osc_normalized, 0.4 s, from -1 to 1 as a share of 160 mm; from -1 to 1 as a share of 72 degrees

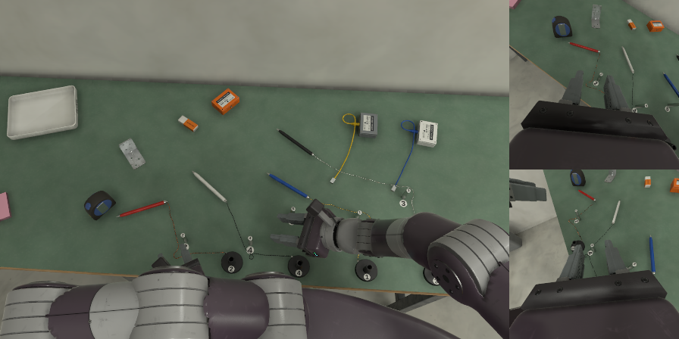R 274 227 1008, 0 82 -58, 100 0 0, 40. L 136 430 1011, 56 56 -61, 71 -71 -1, 40. Camera -10 176 1922, 40 15 -90, 33 -94 -2

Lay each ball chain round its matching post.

done
